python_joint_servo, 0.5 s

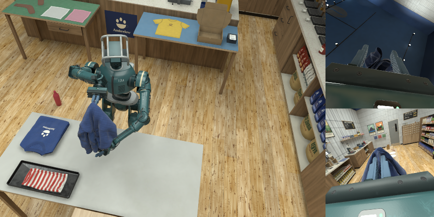R joints 131 -1 -92 58 -134 55 70, 628 75 1562, 98 17 6, 17 -99 -1, 7. L joints 75 16 -107 63 113 64 -28, 694 35 1144, 78 -30 55, 37 93 -2, 58. Torso joints 466. Base. Camera 1492 545 2618, -66 -7 -75, -18 98 7
right.servo_j([2.286, -0.014, -1.614, 1.004, -2.332, 0.960, 1.224])
right.gripper.move(0.007)
left.servo_j([1.311, 0.271, -1.861, 1.093, 1.968, 1.119, -0.490])
left.gripper.move(0.058)
torso.move(0.466)
base.move(0.000, 0.000, 0.000)

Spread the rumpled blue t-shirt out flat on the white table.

right.servo_j([2.284, -0.012, -1.616, 1.012, -2.339, 0.961, 1.233])
right.gripper.move(0.006)
left.servo_j([1.356, 0.173, -1.928, 0.839, 1.826, 1.098, -0.157])
left.gripper.move(0.054)
torso.move(0.468)
